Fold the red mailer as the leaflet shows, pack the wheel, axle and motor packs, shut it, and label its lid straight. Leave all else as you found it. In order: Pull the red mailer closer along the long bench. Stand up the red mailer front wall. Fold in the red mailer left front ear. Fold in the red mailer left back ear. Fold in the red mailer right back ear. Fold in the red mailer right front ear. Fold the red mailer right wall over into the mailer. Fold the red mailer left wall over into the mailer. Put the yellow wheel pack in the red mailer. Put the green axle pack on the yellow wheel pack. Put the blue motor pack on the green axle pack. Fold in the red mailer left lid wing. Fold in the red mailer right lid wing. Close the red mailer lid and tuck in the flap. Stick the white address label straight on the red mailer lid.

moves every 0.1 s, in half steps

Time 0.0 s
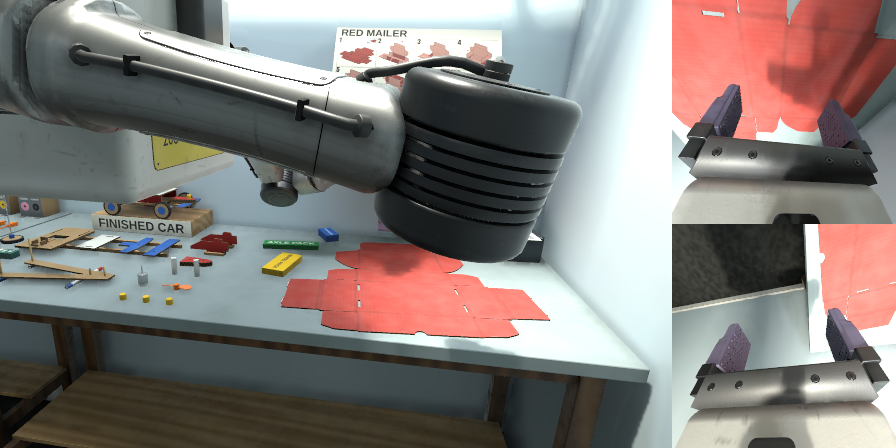C516 R543545393500600500514500599094e522507315 L535568489500600500514500599094e466552522

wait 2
R500500498 L502500498 B500500501
R499500496 L503500495 B500500503
R499500494500502500500 L505500495500502500500 B500500504
R501500492 L507500493 B500500505
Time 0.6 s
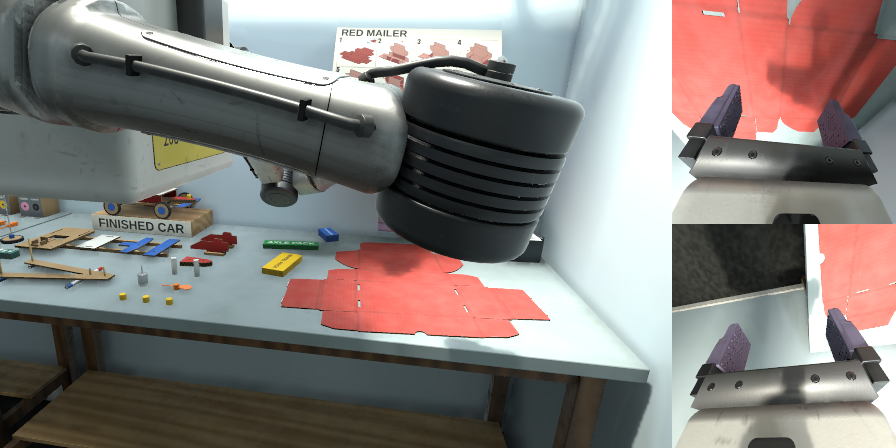C516 R543545393500600500514500599094e522507315 L535568489500600500514500599094e466552522

R500500490500502500500 L508500490500502500500 B500500506
R500500488500504500500 L510500488500504500500 B500500507
R499500486500504500500 L510500488500504500500 B500500508
R499500486500504500500 L512500488500504500500 B500500509
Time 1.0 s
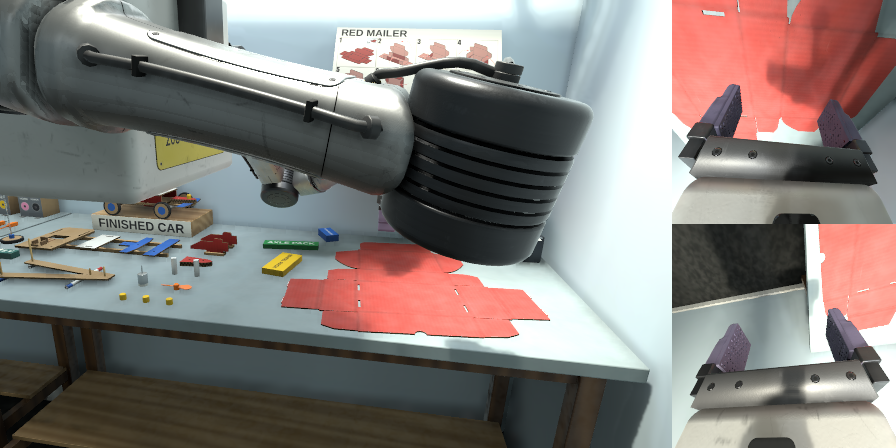C516 R543545393500600500514500599094e523507314 L535568488500600500514500599094e467552522

R499500484500504500500 L514500485500504500500 B500500511
R499500482500504500500 L515500483500504500500 B500500512
R498500480500506500500 L515500481500506500500 B500500513
R498500478500506500500 L517500481500506500500e522498496 B500500514
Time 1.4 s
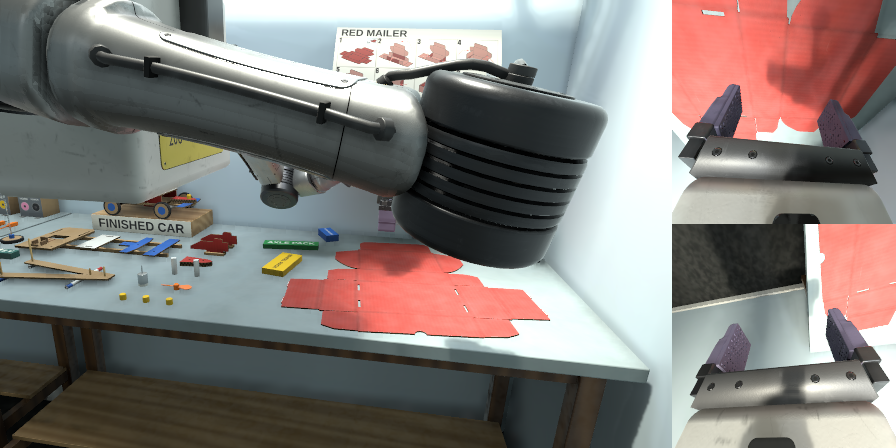C516 R543545393500600500514500599094e525507314 L535568488500600500514500599094e467553521

R498500478500506500500 L518500478500506500500e524496496 B500500515
R500500476500506500500 L520500478500506500500e525498493 B500500516
R499500474500506500500 L522500476500506500500e527500491 B500500517
R497500472500506500500 L522500474500506500500e529500491 B500500517
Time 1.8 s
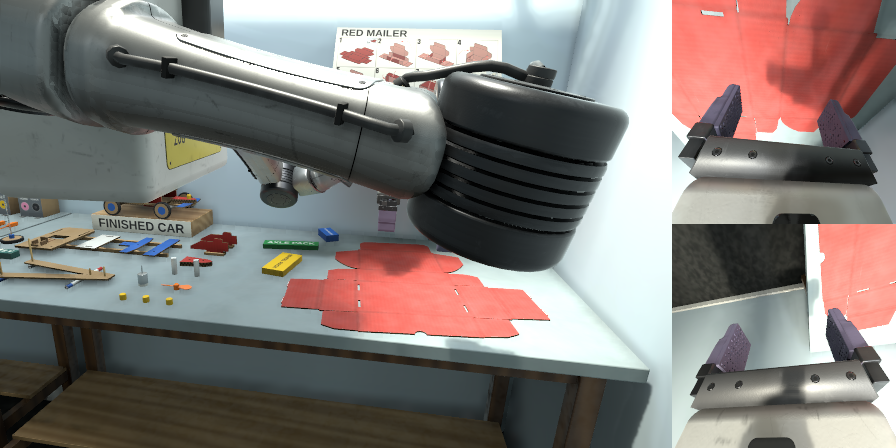C516 R543545393500600500514500599094e528507313 L535568489500600500514500599094e466552522

R499500472500508500500 L521500472500508500500e528500489 B500500518
R498500470500508500500 L523500471500508500500e530500488 B500500519
R498500470500508500500 L525500471500508500500e532500486 B500500520
R498500468500508500500 L525500471500508500500e532500486 B500500521
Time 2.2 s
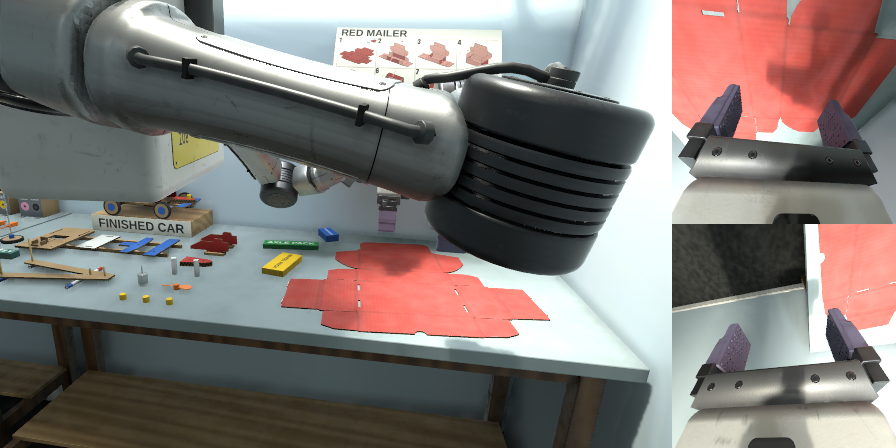C516 R543545393500600500514500599094e531508313 L535568488500600500514500599094e466552521

R498500466500508500500 L527498469500508500500e532500486 B500500522
R498500466500508500500 L527500469500510500500e534500486 B500500522
R498500466500510500500 L528500466500510500500e534500484 B500500523
R497500464500510500500 L528500466500508498500e534500484 B500500523
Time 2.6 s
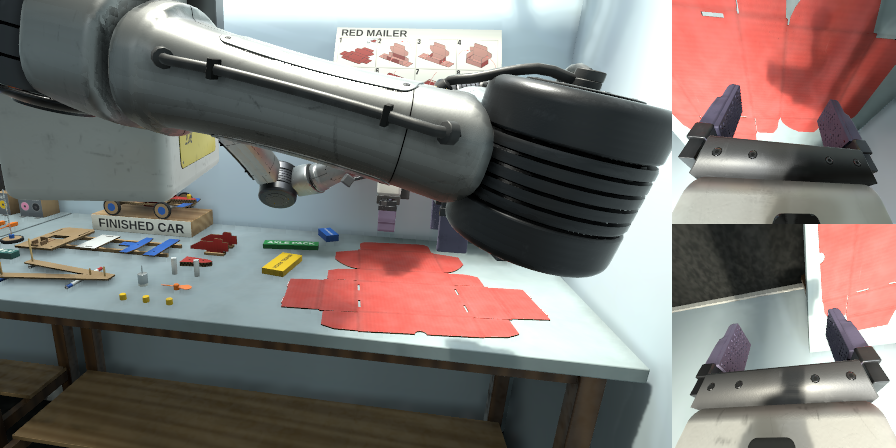C516 R543545393500600500514500599094e534508312 L535568489500600500514500599094e466552520

R497500464500510500500 L528500466500508498500e536500483 B500500524
R497500464500510502500 L528500466498510500500e535500481 B500500524
R497500462500510500500 L530498464498510500500e537500479 B500500525
R499500462500508500500 L532498464500510500500e537498479 B500500525
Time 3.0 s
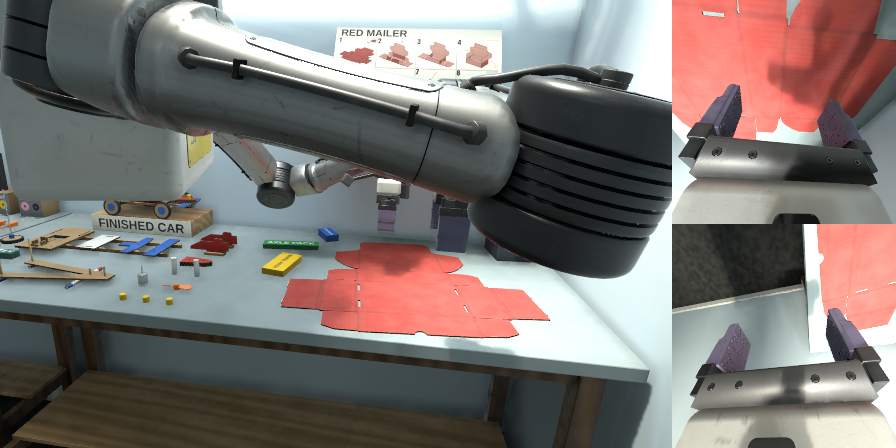C516 R543545393500600501514499599094e538508312 L535568489500600499514500599094e465552519

R497500462498510500500 L530502462500510500500e537500479 B500500525
R497500462498510500500 L530500464500510500500 B500500525
R497500462500510500500 L530500464500510500500 B500500525
R499500460500510500500 L532500464500510500500 B500500525
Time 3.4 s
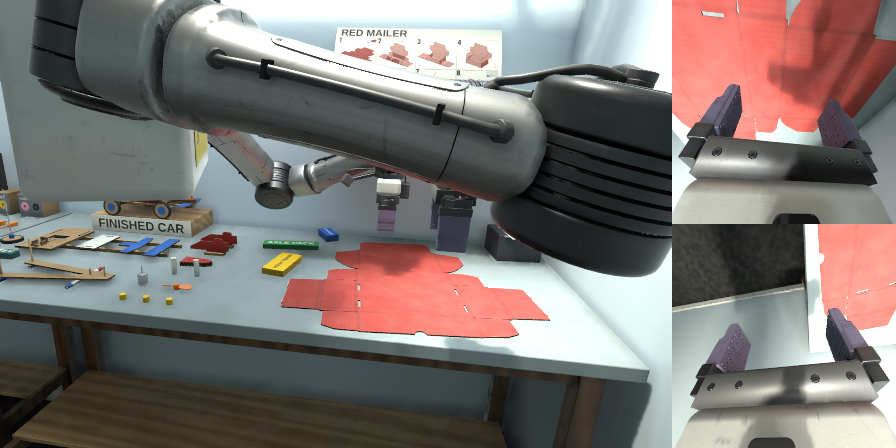C516 R543545394500600500514500599094e541507312 L534568489500600500514500599094e464552517

R499500460500510500500 L532500462500510500500 B500500525
R497500460500510500500 L532498464500510500500 B500500526
R497500462500510500500 L530500464500510500500 B500500526
R497500462500510500500 L530500464500510500500 B500500525
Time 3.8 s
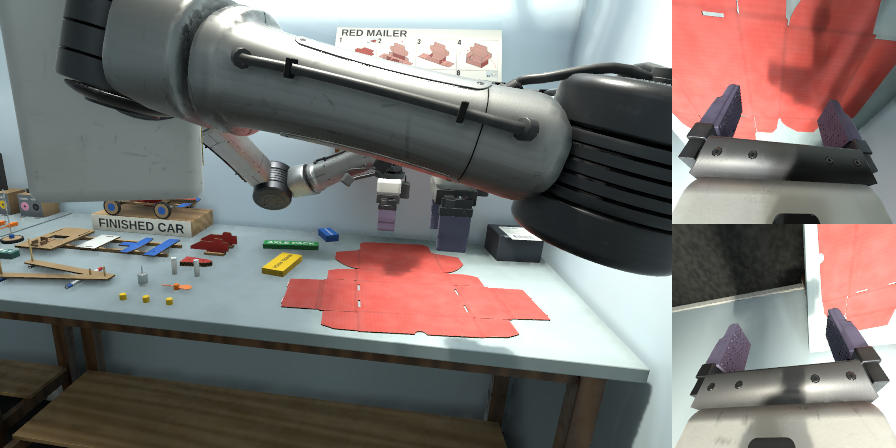C516 R543545394500600500514500599094e545507312 L534568489500600500514500599094e463552514

R497500462500510500500 L530500464500510500500 B500500525
R499500462500510500500 L530500464500510498500 B500500525
R499500462500510500500 L530500464500510500500 B500500524
R497500464500508500500 L528500466500510500500 B500500523
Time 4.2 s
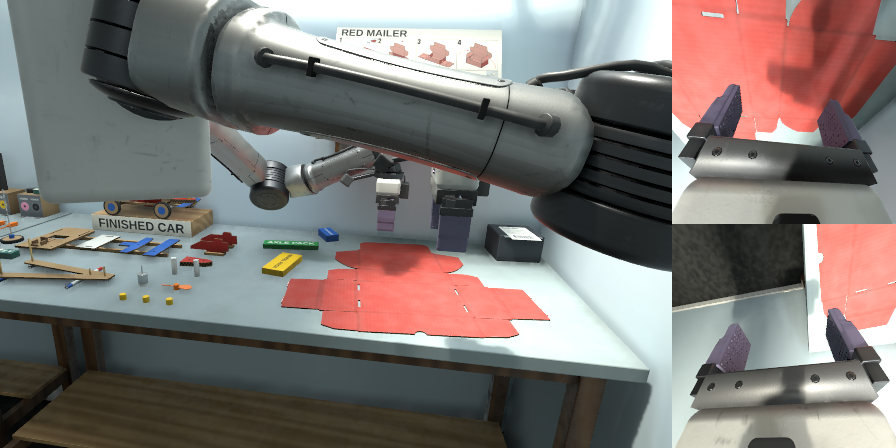C516 R543545394500600500514500599094e548507312 L534568489500600500514500599094e461551512

R497500464500508500500 L528500466500508500500 B500500523
R497500464500510500500 L529500468500508500500 B500500523
R498500466500510502500 L527500469500510500500 B500500523
R498500468500508502500 L527500469500508500500 B500500522
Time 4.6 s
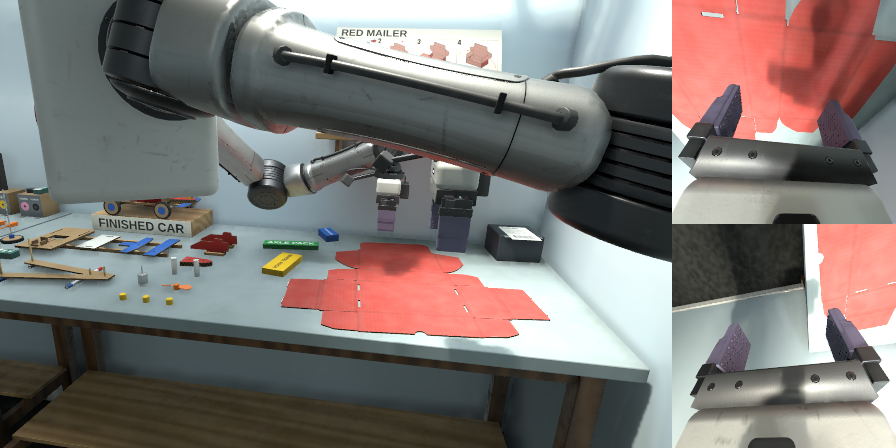C516 R543545394500600500514500599094e550506312 L534568489500600500514500599094e460550510

R498500468500508500500 L525500469500508500500 B500500521
R498500468498508500500 L525500469500508500500 B500500520
R498500470498508500500 L523500471500508500500 B500500520
R499500472500508500500 L524498473500508498500 B500500519
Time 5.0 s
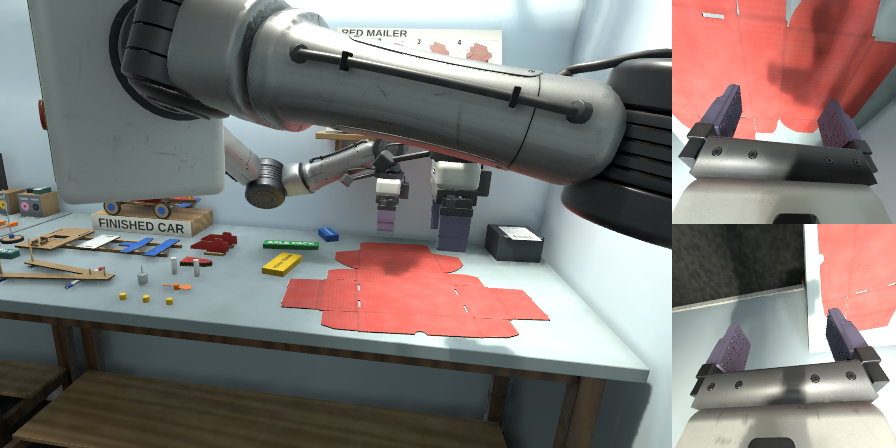C516 R543545394500600500513500599094e553505313 L534568489500600500514500599094e459549507

R499500472500506500500 L522500476500508500500 B500500518
R497500474500506500500 L522500476500506500500 B500500517
R498500476500506500500 L520500476500506500500 B500500517
R500500478500506500500 L518500478500506500500 B500500516
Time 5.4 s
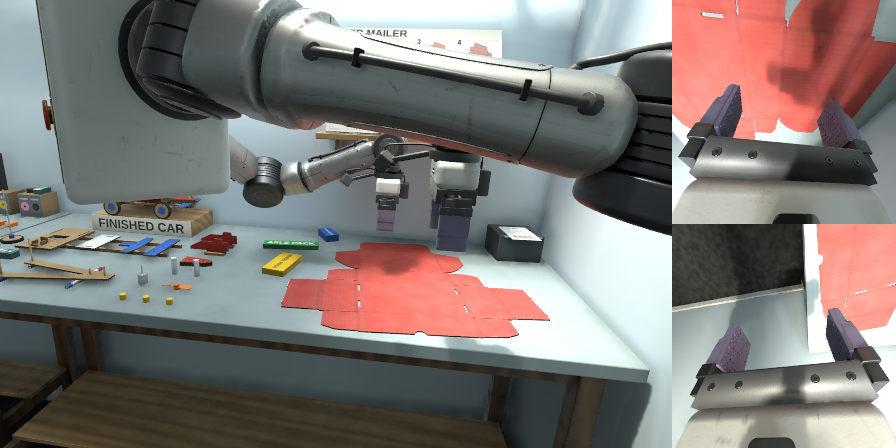C516 R543545394500600500513500599094e555503313 L534568489500600500513500599094e458548506

R500500478500506500500 L517500481500506500500 B500500514
R498500480500506500500 L517500481500504500500 B500500513
R498500480500506500500 L517500481500504500500 B500500512
R499500484 L514500485500504500500 B500500511
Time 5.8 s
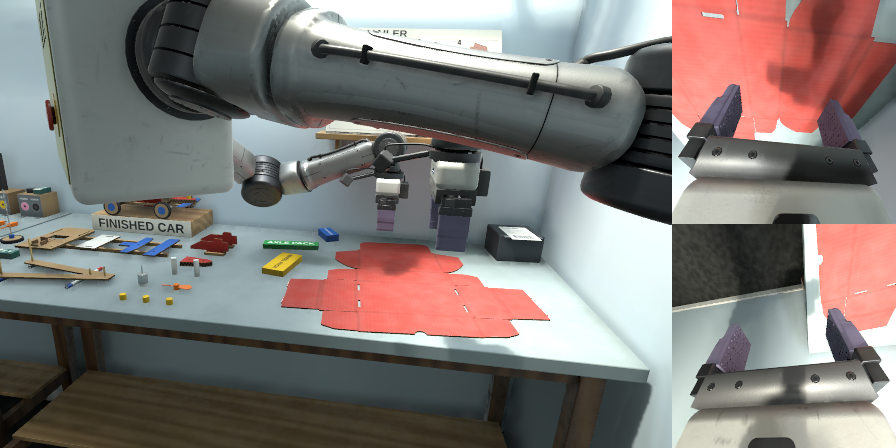C516 R543545394500600500513500599094e556502313 L534568489500600500513500599094e458547504

R501500484500504500500 L512500488500504500500 B500500510
R499500486 L512500488500504500500 B500500509
R500500488500502500500 L510500488500504500500 B500500508
R500500490500502500500 L508500490 B500500507
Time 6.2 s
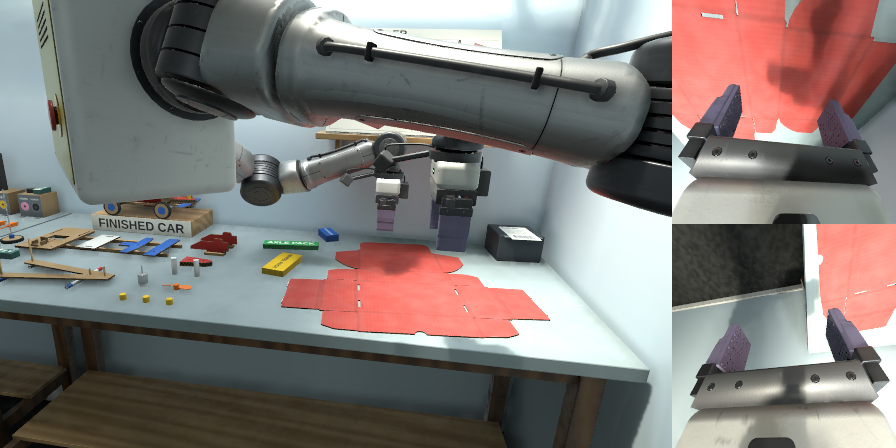C516 R543545394500600500513500599094e556502313 L534568490500600500513500599094e457546503

R499500492500502500500 L507500493500502500500 B500500506
R499500494500502500500 L505500493 B500500504
L503500495 B500500503
R502500498
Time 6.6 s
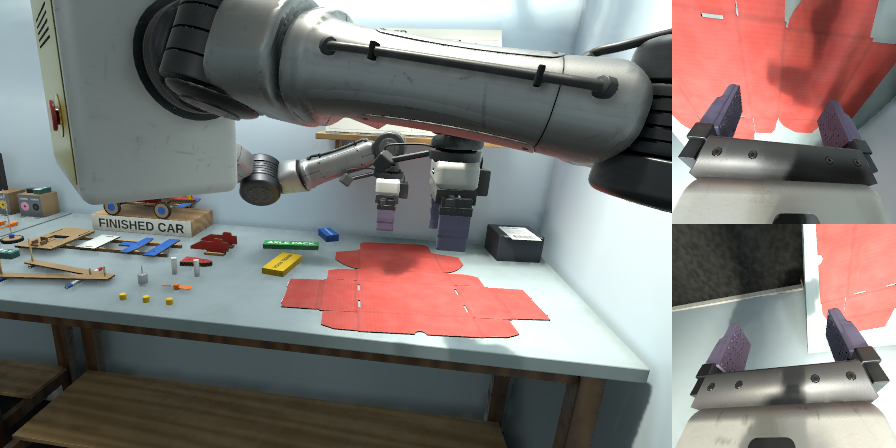C516 R543545394500600500513500599094e557501314 L534568490500600500513500599094e457546503

R500500498
hold
L500500498
hold
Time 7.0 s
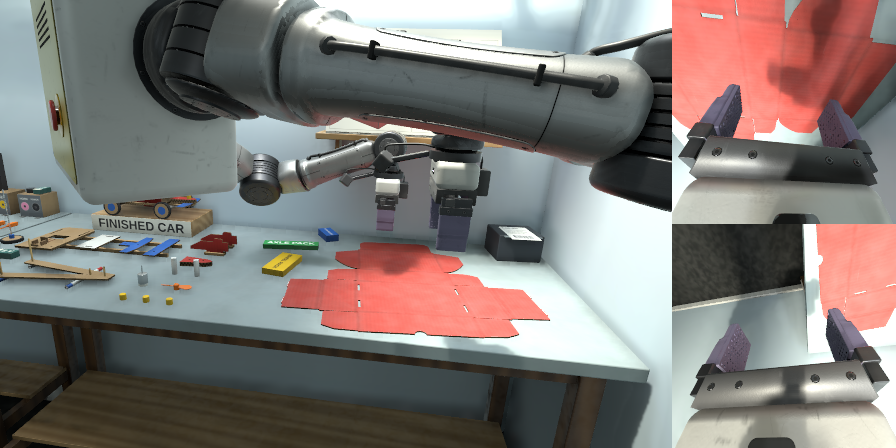C516 R543545394500600500513500599094e557501314 L534568490500600500513500599094e457546503

hold
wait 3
R500502500e500492500 L500502500e498492498
Re498486500 Le495486497
Re498484498 Le493482495
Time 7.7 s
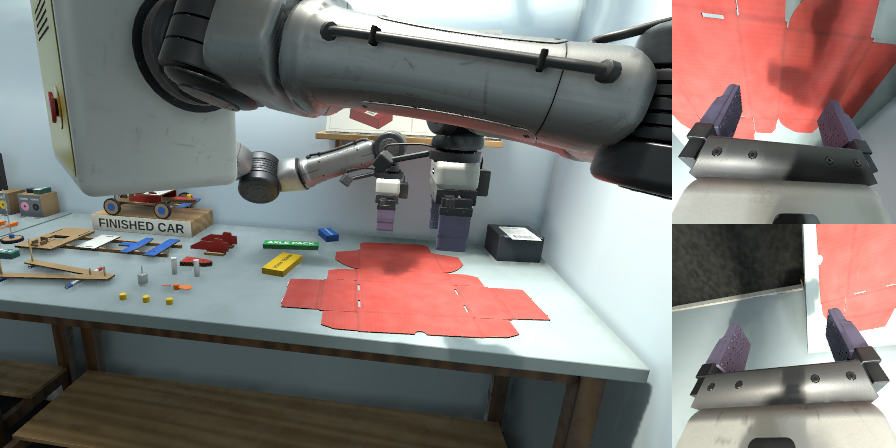C516 R543545394500600500513500599094e557500314 L534568490500600500513500599094e456544502

Re498484500 Le493482495
Re498480500 Le493478495
Re498478500 Le493476495
Re498476500 Le493474493
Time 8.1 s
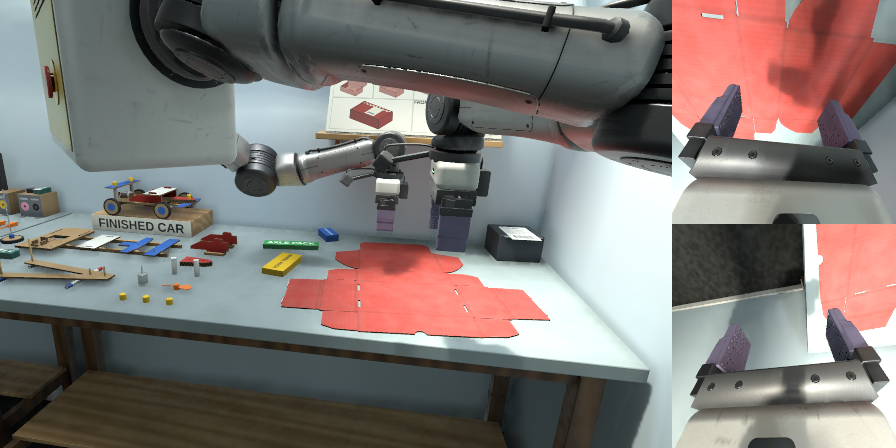C516 R543545394500600500513500599094e556495314 L534568490500600500513500599094e455540501

Re498474500 Le493472493
Re498474502 Le493470493
Re498476502 Le495470493
Re496476503 Le494470491
